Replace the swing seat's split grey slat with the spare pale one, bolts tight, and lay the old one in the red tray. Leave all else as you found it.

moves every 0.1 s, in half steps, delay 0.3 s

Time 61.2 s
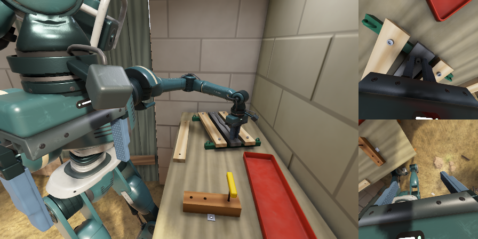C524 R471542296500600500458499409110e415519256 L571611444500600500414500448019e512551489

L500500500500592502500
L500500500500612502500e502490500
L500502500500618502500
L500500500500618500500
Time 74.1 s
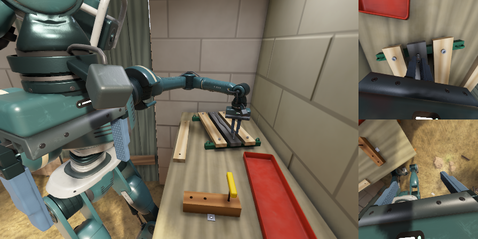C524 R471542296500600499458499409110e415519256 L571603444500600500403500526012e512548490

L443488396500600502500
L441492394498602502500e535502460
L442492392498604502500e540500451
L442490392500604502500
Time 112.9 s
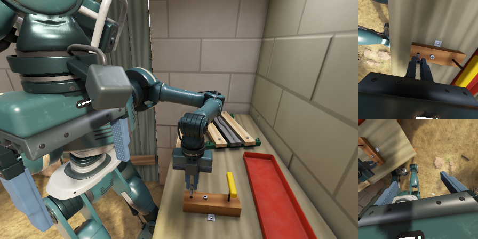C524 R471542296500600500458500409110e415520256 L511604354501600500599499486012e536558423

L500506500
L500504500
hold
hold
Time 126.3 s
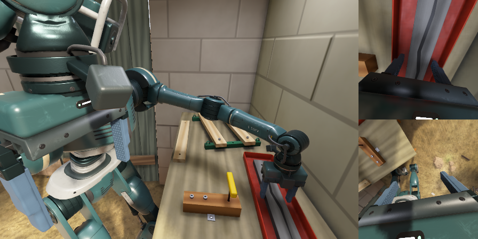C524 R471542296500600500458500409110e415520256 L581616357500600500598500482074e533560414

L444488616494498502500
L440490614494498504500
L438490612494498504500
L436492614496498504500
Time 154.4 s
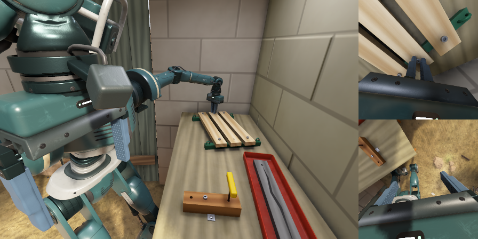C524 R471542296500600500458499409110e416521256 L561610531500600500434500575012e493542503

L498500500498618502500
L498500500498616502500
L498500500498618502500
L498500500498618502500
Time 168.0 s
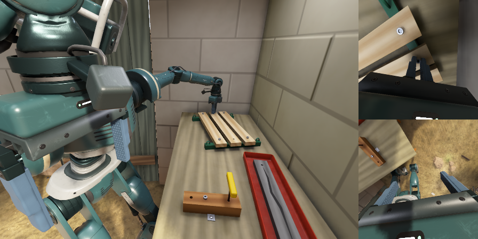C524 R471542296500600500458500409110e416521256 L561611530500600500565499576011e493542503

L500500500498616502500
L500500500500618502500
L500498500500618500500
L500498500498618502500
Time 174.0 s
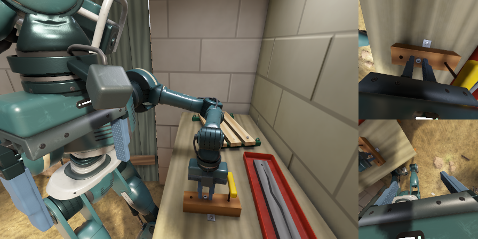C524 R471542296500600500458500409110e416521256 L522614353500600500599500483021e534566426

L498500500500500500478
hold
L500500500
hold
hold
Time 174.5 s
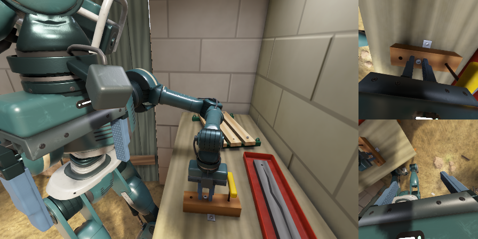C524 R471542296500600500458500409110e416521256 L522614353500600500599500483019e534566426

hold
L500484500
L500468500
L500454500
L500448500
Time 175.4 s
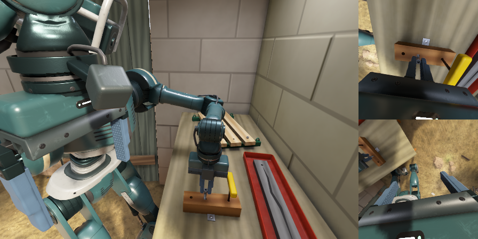C524 R471542296500600500458499409110e416521256 L522605353500600500599500483012e535562425

L537466567500422500500e505456575
L546488584500402500500e498484590
L550500592500392500500
L550504592500390500500
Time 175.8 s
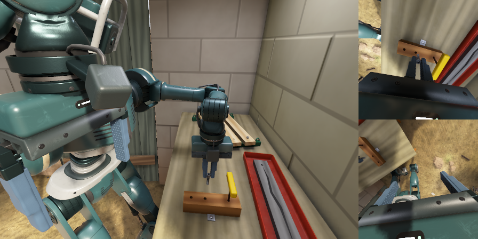C524 R471542296500600500458500409110e416520256 L523594356500600500600500496012e537550430

L550506590502390500500
L550506592502390500500
L550506592502390500500
L550504592500390498500
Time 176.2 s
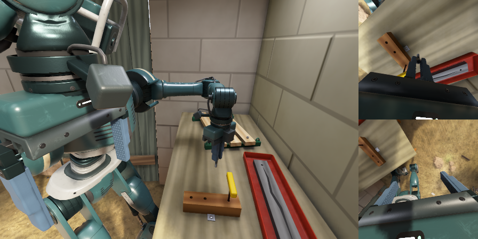C524 R471542296500600500458500409110e416521256 L534591377500600499570500572012e535549450

L552504592500390498500
L550506592500390500500
L550506592502390500500
L550504590502392500500e464488552
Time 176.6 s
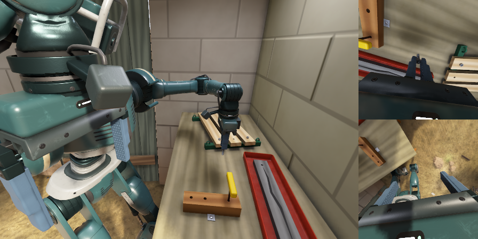C524 R471542296500600500458500409110e416521256 L545592396500600500494500600012e529549468

L552504592500390498500
L550504592500390498500
L550506592502390498500
L548510588502394500500
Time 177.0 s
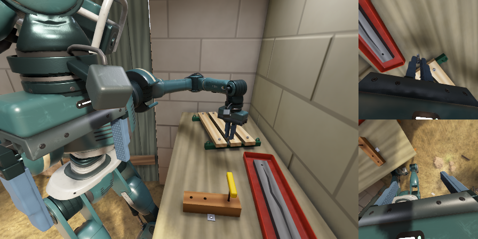C524 R471542296500600500458500409110e416521256 L556593416500600500423500564012e521548481

L543518577500406500500
L532526560500428498500
L518528533502460498500
L505522510
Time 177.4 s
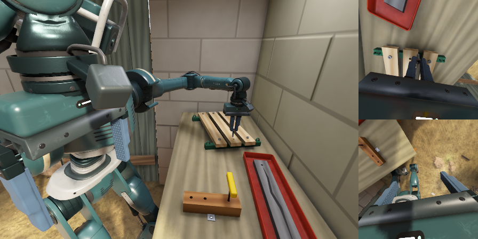C524 R471542296500600500458500409110e416521256 L566595436500600500401500488012e514548488

L500514500500498500500
hold
hold
hold
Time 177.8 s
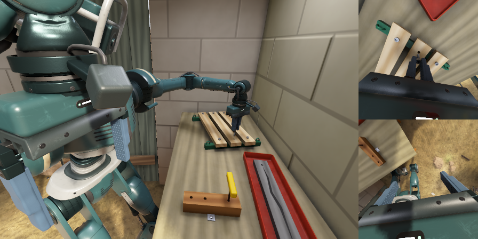C524 R471542296500600500458500409110e416521256 L571600444500600500411500455012e512549490

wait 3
L500506498
L500514496
L500516496
L500512498
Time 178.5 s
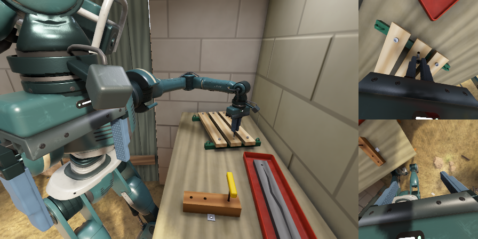C524 R471542296500600500458499409110e416521256 L571601444500600500411500455012e512549490

L500508500
L500508500
hold
hold
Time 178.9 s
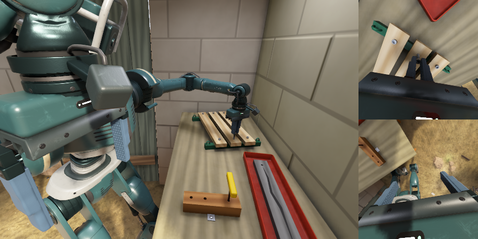C524 R471542296500600500458499409110e416521256 L571604444500600500411500455012e513550490

hold
L498508502
L498516502
L500520502
L500518500
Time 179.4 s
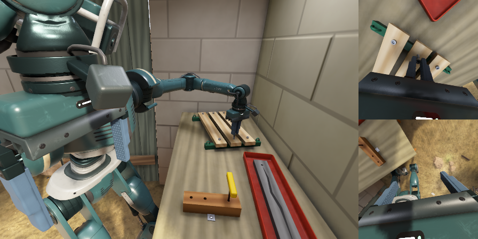C524 R471542296500600500458499409110e416521256 L571604444500600500411500455012e513550490

L500518500
L500516500
L500512500
L500508500
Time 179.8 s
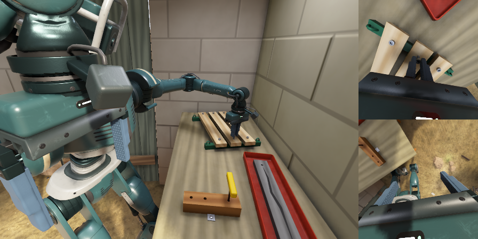C524 R471542296500600500458499409110e416521256 L571608444500600500411500455012e512551490

L500506500
L500502500
hold
hold
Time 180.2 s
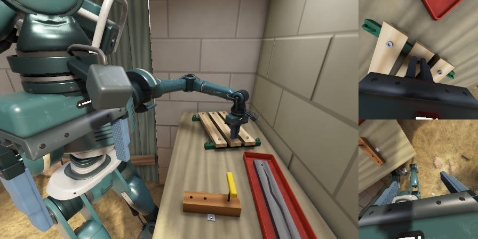C524 R471542296500600500458499409110e416521256 L571611444500600500411500455012e512552490

L500502500500548500500
L500502500500596500500
L500502500500616500500
L500502500500618502500
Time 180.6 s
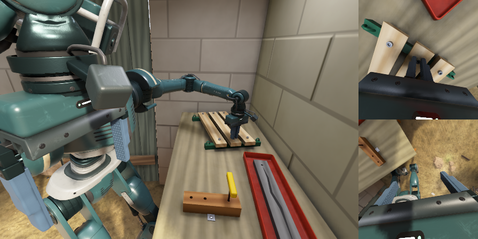C524 R471542296500600500458500409110e416521256 L571611444500600500409500458012e513552490

L502502500500616502500
L502502500500616502500
L502502500500618500500
L502502500500616500500e500496500
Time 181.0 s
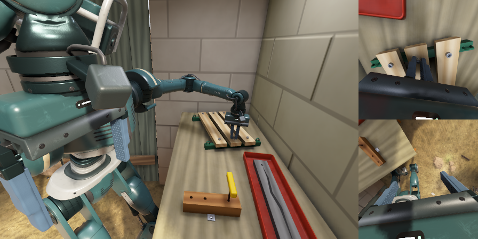C524 R471542296500600500458500409110e416521256 L571611444500600500408500540012e512552490

L502502500500616500500
L502502500500616500500
L502502498500616500500
L502502498500616502500
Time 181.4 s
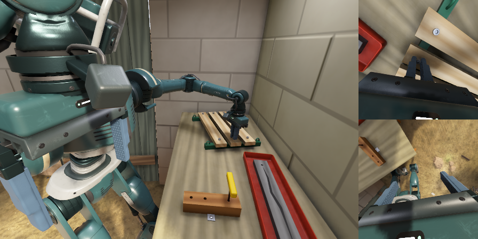C524 R471542296500600500458500409110e416521256 L571611444500600500472500596012e512552490

L502502498500616502500
L502502498500618502500
L502502496498616500500e502492500
L502502496498616502500
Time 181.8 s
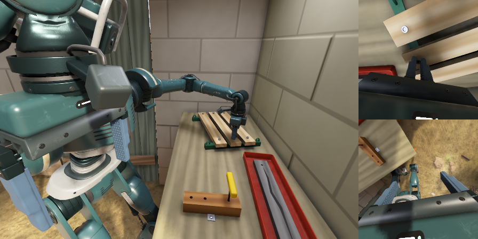C524 R471542296500600500458500409110e416520256 L571611444500600501554500584012e512552490

L502502496498616502500
L502502496498618502500
L500502496498616500500
L500502496500616500500
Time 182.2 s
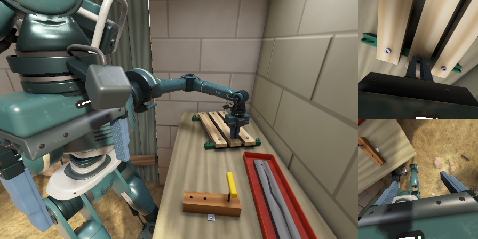C524 R471542296500600500458499409110e416521256 L571611444500600501599500513012e513551490

L500502496500618502500
L500502496500618502500
L500502498500616502500
L500502498500618502500
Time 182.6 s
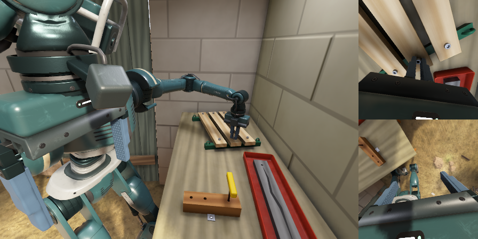C524 R471542296500600499458499409110e416521256 L571611444501600501575500433012e512551490

L498502498500616502500
L500502498500608502500e500496500
L500502498500570502500
hold
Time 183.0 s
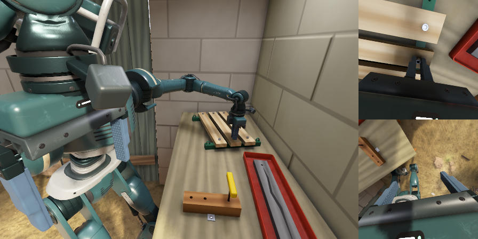C524 R471542296500600500458500409110e416521256 L571611444501600501498501400012e512552490

L500502498500504500500
hold
L500500500
hold
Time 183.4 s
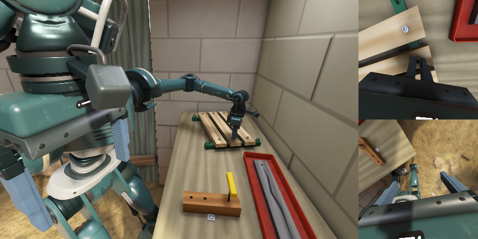C524 R471542296500600500458500409110e416520256 L571611444500600501457501409012e513551490

hold
hold
L500500500500500500510
L500500500500500500507
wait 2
L500500500500496500500
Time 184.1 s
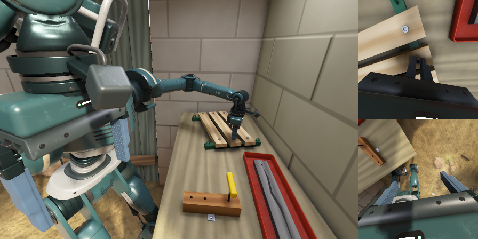C524 R471542296500600500458500409110e416520256 L571611444500600501457501410015e513551490

L500500500500460500500
L500502500498414500500
L500502500498390498500
L500500500500384498500
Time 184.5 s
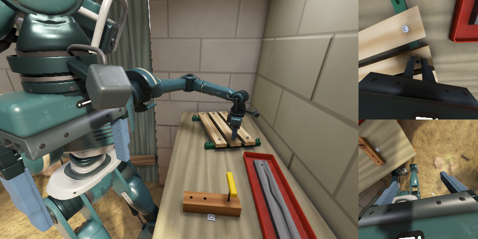C524 R471542296500600500458500409110e416520256 L571611444500600501461501408019e513551490

L500500500500382500500
L500500500500382500500
L500498500500382498500
L498500500500382498500
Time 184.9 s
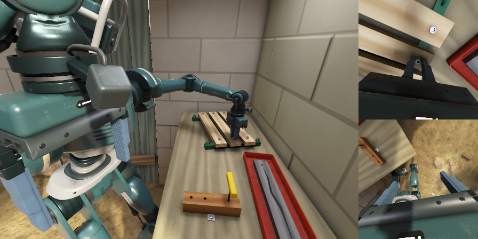C524 R471542296500600500458499409110e416520256 L571612444500600500540500408019e512552490

L498500500500382500500e502492500
L500500500500382500500
L502498500500384498500
L500500500500382498500
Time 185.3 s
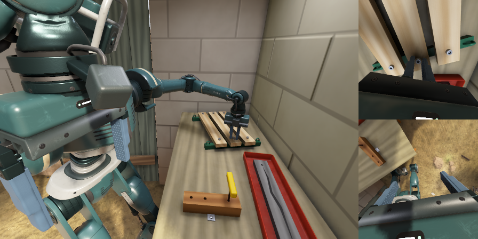C524 R471542296500600500458500409110e416520256 L571612444500600500596500472019e512552490

L500500500500382498500
L500500500500384498500
L500500500500382498500
L500500500500382500500
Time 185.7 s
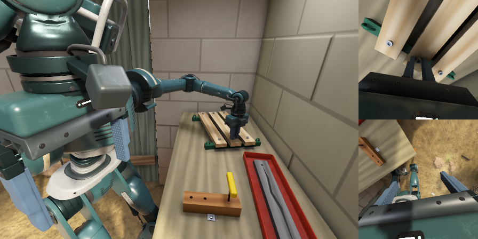C524 R471542296500600500458500409110e416521256 L571611444500600500583500556019e512552490

L500500500500382500500
L500500500500384498500
L500500500500382498500e500496500
L500500500500382498500
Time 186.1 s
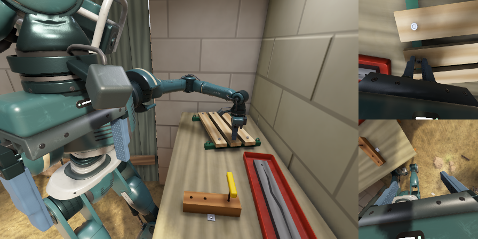C524 R471542296500600500458499409110e416521256 L571611444500600500511500599019e512552490

L500500500500382498500
L500500500500382500500
L500498500500382500500
L500500500500384498500
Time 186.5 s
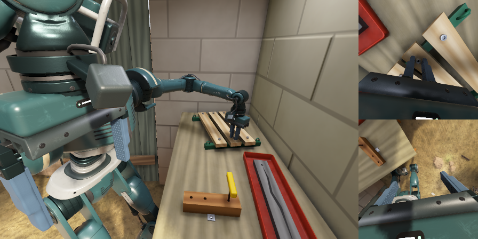C524 R471542296500600500458500409110e415520256 L571611444501600500431500572019e512552490

L500500500500382498500
L500500500500384498481e502492500
L500500500500422500500
L500498500498468500500
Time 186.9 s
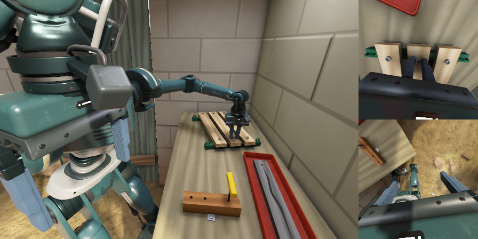C524 R471542296500600500458500409110e415520256 L571611444500600500400500493019e512553490

hold
L500498500500502500500
L500498500500540500500
L500498500500586500500
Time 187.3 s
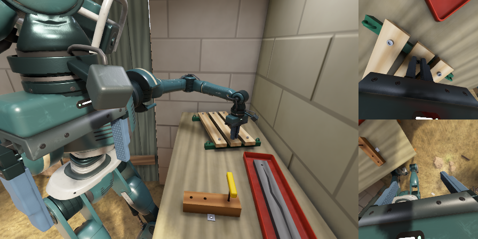C524 R471542296500600500458499409110e416521256 L571611444500600500414500449012e512552490

L500498500500612500500
L500498500500618502500
L500498500502616502500
L500498500500616500500
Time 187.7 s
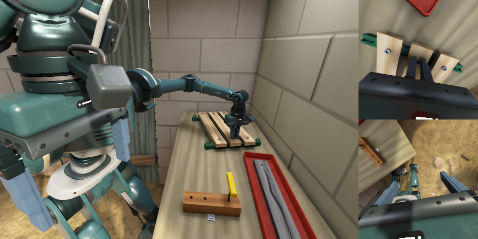C524 R471542296500600499458499409110e416521256 L571611444500600500401500488012e512552490

L502498500500618500500
L502498500500620500500
L502498500500616500500
L502498500500618500500
